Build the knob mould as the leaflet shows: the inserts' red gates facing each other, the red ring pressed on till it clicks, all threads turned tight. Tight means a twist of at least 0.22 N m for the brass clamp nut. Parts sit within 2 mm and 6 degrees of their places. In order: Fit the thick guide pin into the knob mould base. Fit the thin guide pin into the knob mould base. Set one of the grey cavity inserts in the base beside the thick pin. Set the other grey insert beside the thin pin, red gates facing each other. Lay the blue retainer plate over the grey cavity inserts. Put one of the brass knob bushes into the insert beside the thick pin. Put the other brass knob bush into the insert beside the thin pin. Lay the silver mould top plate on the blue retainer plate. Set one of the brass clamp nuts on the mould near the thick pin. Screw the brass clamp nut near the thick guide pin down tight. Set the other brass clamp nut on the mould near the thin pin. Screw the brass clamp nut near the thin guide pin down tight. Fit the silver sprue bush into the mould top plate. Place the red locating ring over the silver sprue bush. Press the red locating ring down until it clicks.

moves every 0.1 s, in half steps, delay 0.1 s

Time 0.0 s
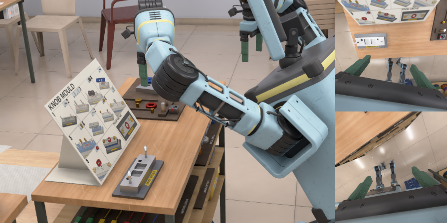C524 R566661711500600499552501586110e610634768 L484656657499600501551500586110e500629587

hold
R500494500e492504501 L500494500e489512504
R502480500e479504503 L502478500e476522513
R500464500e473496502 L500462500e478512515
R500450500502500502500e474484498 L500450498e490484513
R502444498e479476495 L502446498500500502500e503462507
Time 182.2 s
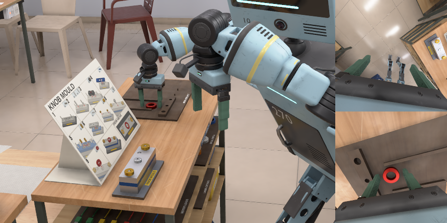C524 R474725758500600500404500527062e547653774 L520638544499600500456500590110e584619519

R500500500500500500460
R500500500500500500460
R500500500500500500460
R500500500500500500460
R500496500500500500490
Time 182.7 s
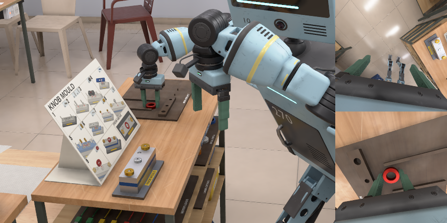C524 R474725758500600500404500527042e547653774 L520638544499600500456500590110e584619519

R500482500500500500490
R500462500500500500490
R499436496e510504503
R500420486
R498424459
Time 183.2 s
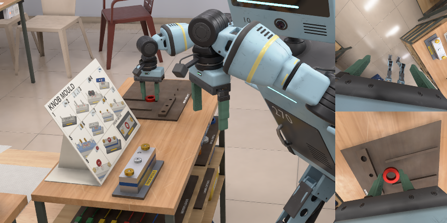C524 R474712757499600500404499527042e548653775 L520638544499600500456500590110e584619519

R498442431
R496464406
R496486394
R496498388
R497500386
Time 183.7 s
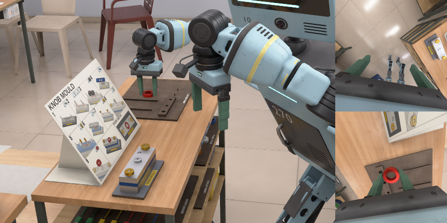C524 R472704732500600501404500527042e538654771 L520638544499600500456500590110e584619519

R496500388
R494500388
R494500388
R494500388
R496500388
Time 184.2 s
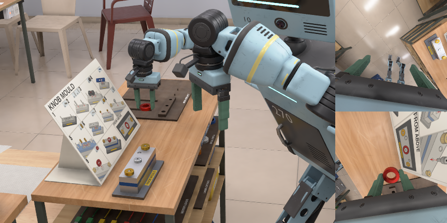C524 R471704702500600500404500527042e520659761 L520638544499600500456500590110e584619519

R496500388
R494500388
R494500388e433508423
R495498386
R496498388
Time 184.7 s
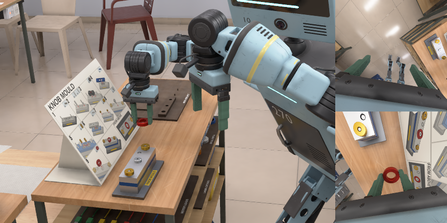C524 R469704672500600500404500527042e501662740 L520638544499600500456500590110e584619519

R496500388
R494500388
R494500388
R496500388e469496398
R497500398
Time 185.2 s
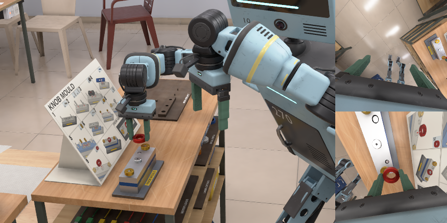C524 R468704641500600500404500527042e489664713 L520638544499600500456500590110e584619519

R495498412500500502500
R498506435
R498510459
R499512482
R499510496
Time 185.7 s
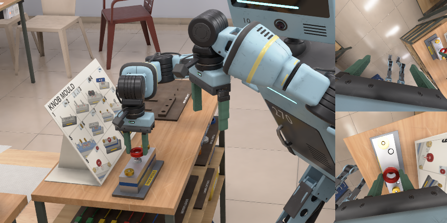C524 R467706626499600500404499527042e487664699 L520638544499600500456500590110e584619519

hold
hold
hold
R502510500
R502518500
R500522500
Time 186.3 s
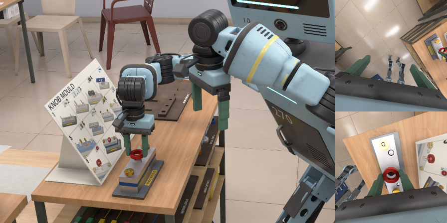C524 R468708626499600500404499527042e487666699 L520638544499600500456500590110e584619519

R500518500
R500512500
hold
hold
hold
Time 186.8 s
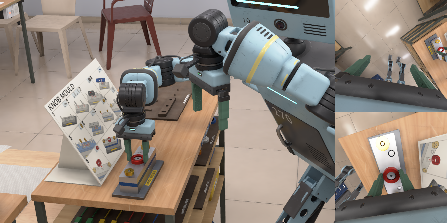C524 R468711626499600500404499527042e487667699 L520638544499600500456500590110e584619519

R500500500502500500511
hold
hold
hold
R500496500
R500492500
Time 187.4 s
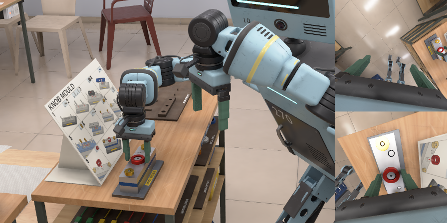C524 R468711626499600501404499527053e487667699 L520638544499600500456500590110e584619519

R500488500
R500486500
R500486500
hold
hold
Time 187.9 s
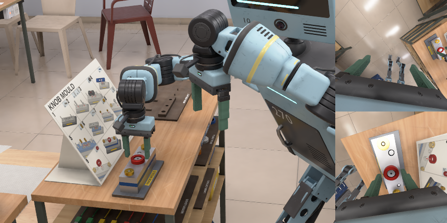C524 R468708626499600501404499527053e487665699 L520638544499600500456500590110e584619519

R500500500500500500474
hold
hold
hold
hold
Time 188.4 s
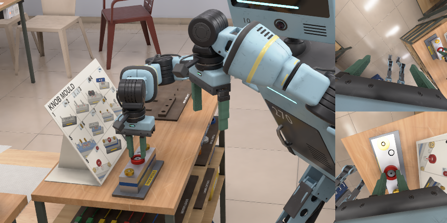C524 R468708626499600501404499527027e487665699 L520638544499600500456500590110e584619519

R500504500
R500510500
R500514500
R498514500
R498520500
R498526500
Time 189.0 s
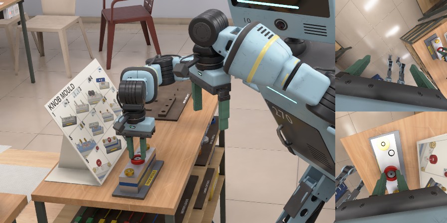C524 R468709626499600501404499527027e487666699 L521638544498600500456500590110e584619519

R498528500
R500530500
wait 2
R500520500
R500512500e500496502
R500504500
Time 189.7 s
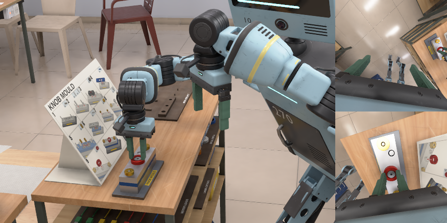C524 R468709626499600501404499527027e487666699 L521638544499600500456500590110e584619519

R500498500500500500526
R500496500
hold
hold
hold
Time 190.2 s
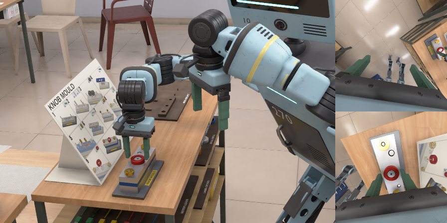C524 R468709626500600501404499527053e487665699 L520638544499600500456500590110e584619519

R500506500
R500512500
R500514500
R498512500
hold
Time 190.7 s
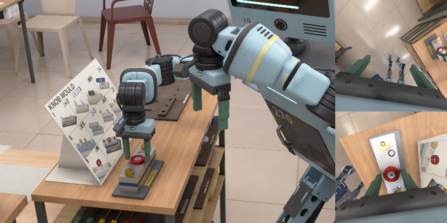C524 R468711626500600501404499527053e487666699 L520638544499600500456500590110e584619519

hold
R500500500500500500460
R500500500500500500460
R500500500500500500460
R500500500500500500490
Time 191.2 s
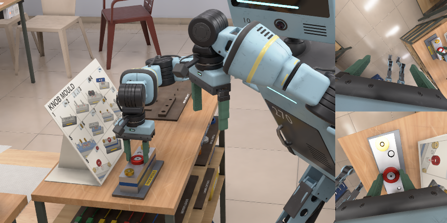C524 R467712626500600501404499527042e487666699 L520638544499600500456500590110e584619519

R500500500500500500490
R500498500500500500490
R500496500
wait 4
R500496500500500500514
hold
hold
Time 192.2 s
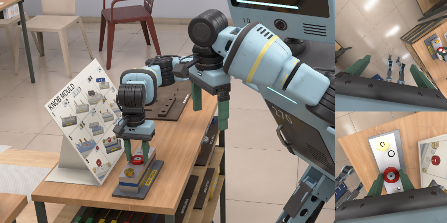C524 R467711626499600500404499527056e487666699 L520638544499600500456500590110e584619519

hold
R500494500
R500480500
R502460502
R501442504
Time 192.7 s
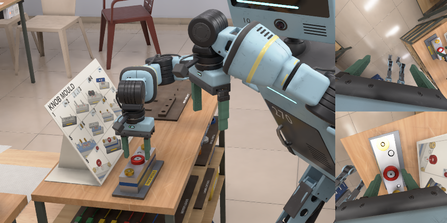C524 R467706626499600500404499527056e487664699 L520638544499600500456500590110e584619519

R502430514e499452510
R502422531e501436522
R502428543e505434535
R503442545e508452542
R502460539e507470533
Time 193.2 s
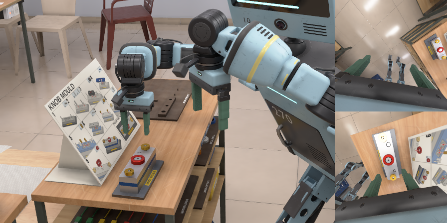C524 R468688634499600500404499527056e488650706 L520638544499600500456500590110e584619519

R500474526e506480525
R502484516e504482513
R501490510e503482507
Re502488502
hold
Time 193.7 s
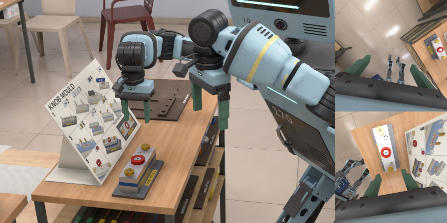C524 R468684638500600500404499527056e489646710 L520638544499600500456500590110e584619519

R500500500
hold
hold
hold
hold
hold
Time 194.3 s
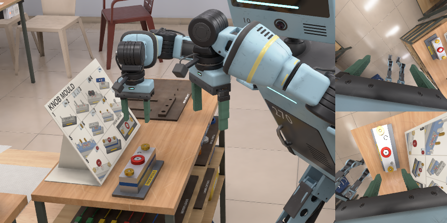C524 R468683638500600500404500527056e489646710 L520638544499600500456500590110e584619519

hold
hold
hold
hold
hold
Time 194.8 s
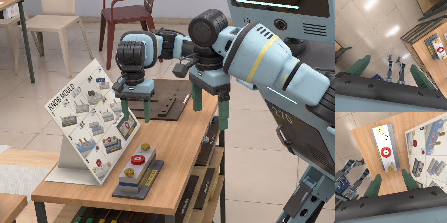C524 R468684638500600500404500527056e489646710 L520638544499600500456500590110e584619519

done
